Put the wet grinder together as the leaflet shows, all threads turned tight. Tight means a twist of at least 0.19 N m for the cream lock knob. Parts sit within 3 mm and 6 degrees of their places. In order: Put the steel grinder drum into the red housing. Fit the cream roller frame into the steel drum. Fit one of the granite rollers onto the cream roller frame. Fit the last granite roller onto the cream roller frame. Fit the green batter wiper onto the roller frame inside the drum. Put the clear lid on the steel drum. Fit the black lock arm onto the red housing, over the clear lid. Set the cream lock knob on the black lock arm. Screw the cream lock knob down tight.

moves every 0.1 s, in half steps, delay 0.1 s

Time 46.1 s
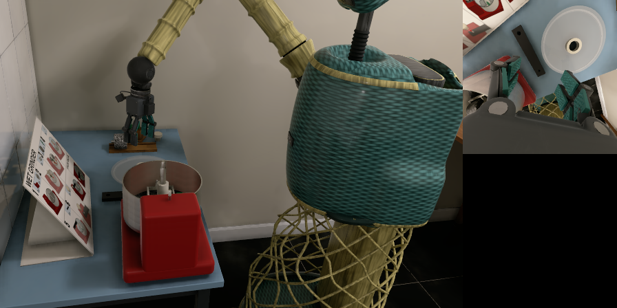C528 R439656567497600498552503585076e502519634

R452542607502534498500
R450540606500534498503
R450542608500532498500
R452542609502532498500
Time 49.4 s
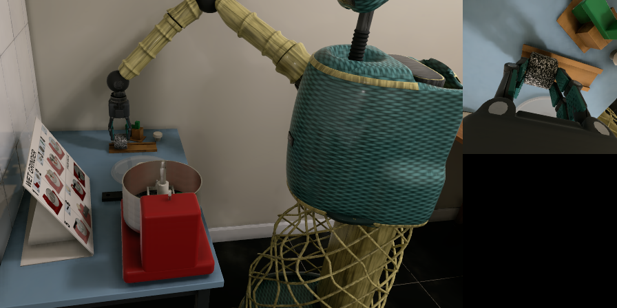C528 R406692639500600500597500524052e489551658

R506476489500504500500
R514458472500510500500
R522444451500518500500
R535436425500528498500e517438456
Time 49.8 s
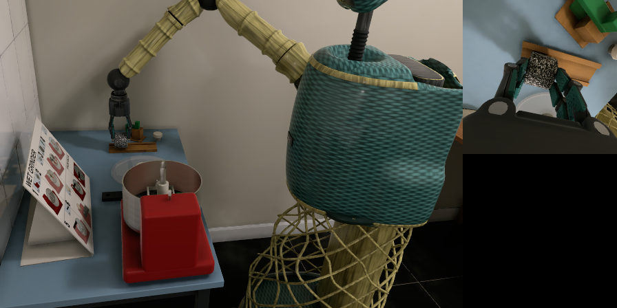C528 R407688636500600500598500520052e491547657

R545436409500534498500
R548442402502538498500
R551444398502540498500
R551446396501540496500
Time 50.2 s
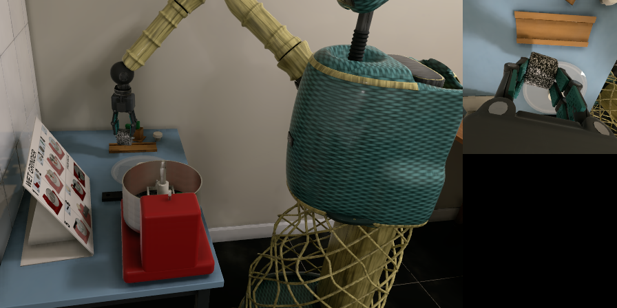C528 R416676619501600500600499496052e495532644

R551446396501540496500
R551446396500540498500
R551446396502540498500
R551446396503540496500
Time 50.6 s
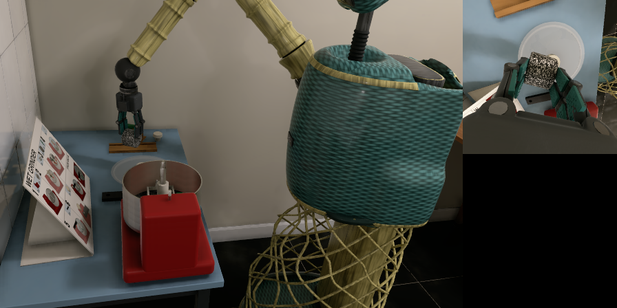C528 R427665597502600501594498467052e500518624

R552446394501540496500
R551446396500540498500
R553446396502540498500
R554446395502540498500
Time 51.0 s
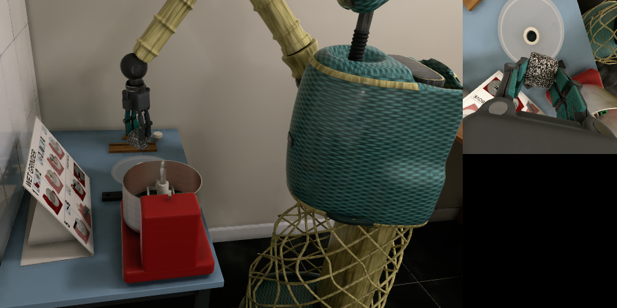C528 R438654575504600501580497440052e509507604

R552446394502542498500
R551452396502542498500
R552460394502540498500
R552470392502540498500
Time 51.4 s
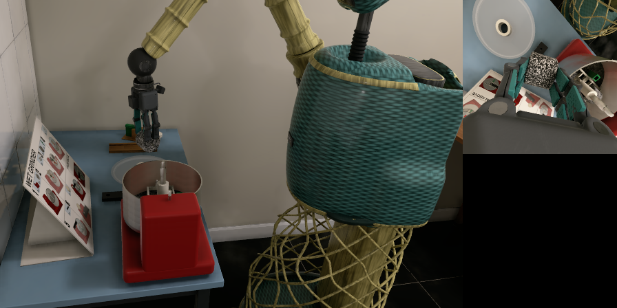C528 R450644553505600502557499418052e521499583

R552482394503540496500
R544504411500534498500e517506446
R535522429500528498500e487512483
R521536457500518498500e469518500
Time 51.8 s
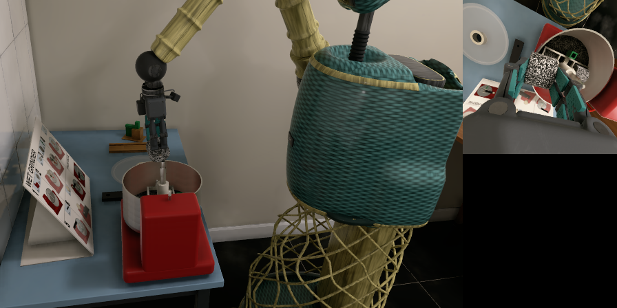C528 R461641531507600503532500405052e531497566

R511542478500508500500e468522496
R504534489e476516495
R501518494498502500500e485510495
R500506500e493506496
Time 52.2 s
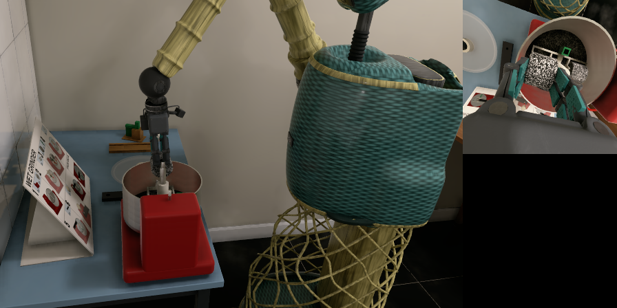C528 R464650525507600502524501403052e525501564

R500502500e496504499
hold
hold
hold
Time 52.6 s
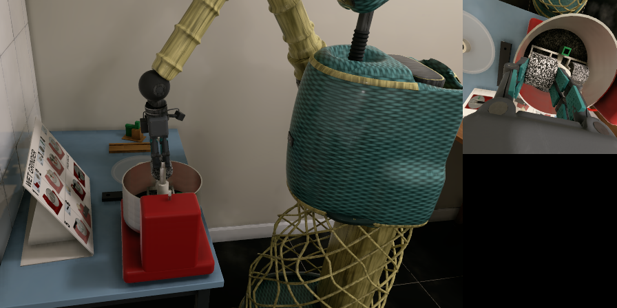C528 R464651525508600502523500403052e524502564

hold
R500504502
R500512502502500500500
R500528500
R500540500
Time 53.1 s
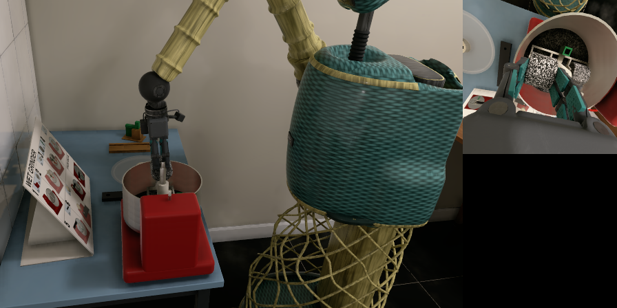C528 R463653525508600502523500403052e523503563

R502550500
R502550500
R502544500
R500536500
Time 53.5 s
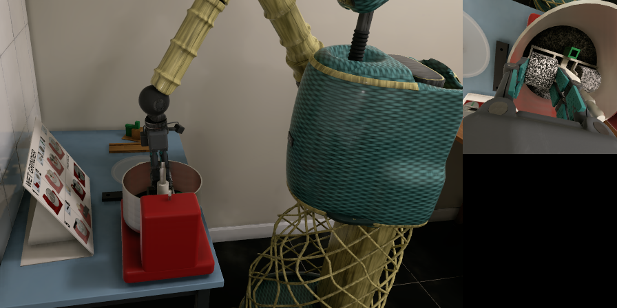C528 R463664525508600502523501403052e517508559

R500528500
R502522500e479516504
R502514500e481512513
R500508500e485508513
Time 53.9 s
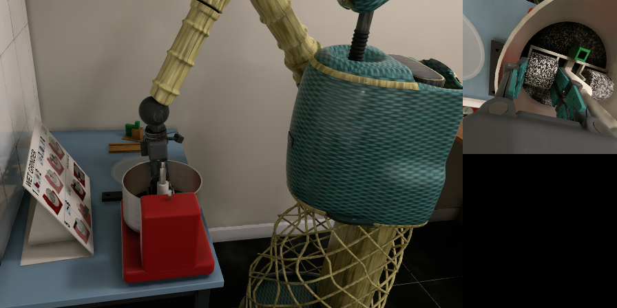C528 R463671525508600503523501403052e513512558

Re492504509
hold
hold
R502502498500500500510
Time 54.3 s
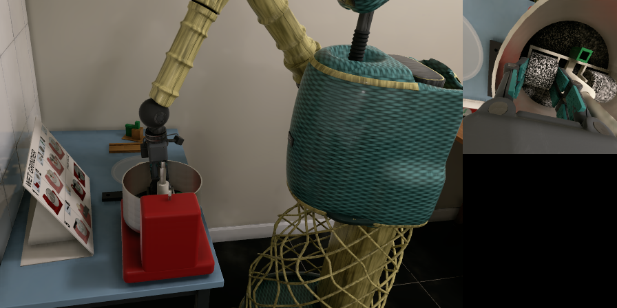C528 R463672525508600502523501403052e511513560

R502502498500500500506
R500502500
hold
R500496500
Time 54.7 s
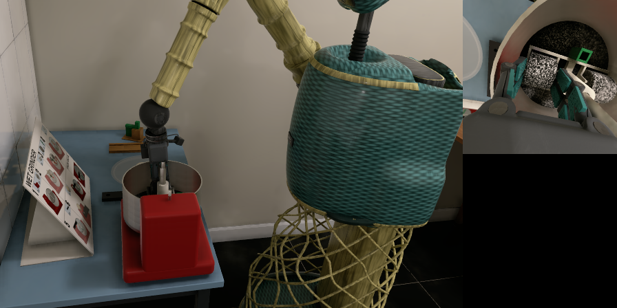C528 R464673525508600502523501403058e511513560

R500486500
R500472500
R500458500
R500442500
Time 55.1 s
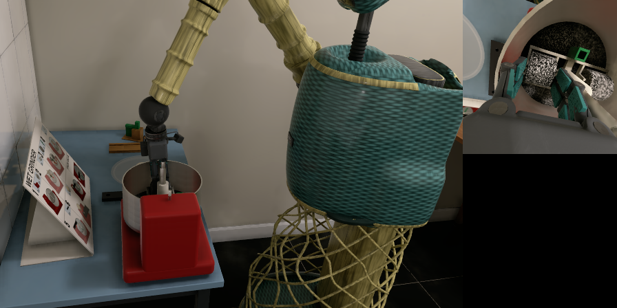C528 R463670525508600502523501403058e512512561

R502430500
R500428500
R499430504
R493444517500502500500
